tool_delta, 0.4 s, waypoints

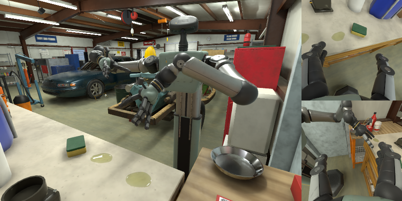R -183 83 845, 72 35 -60, -63 -4 -78, 126, tips 0 -75 145, 23 74 147, 0 74 147, -23 74 147. L -93 227 578, -72 62 -32, -55 -23 80, 126, tips 0 73 145, 23 -72 147, 0 -72 147, -23 -101 130. Camera 355, -1 29 96, 100 2 0

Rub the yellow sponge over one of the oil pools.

R500500500 L528535585518497508494t500495502i500504502m500504502r500501500
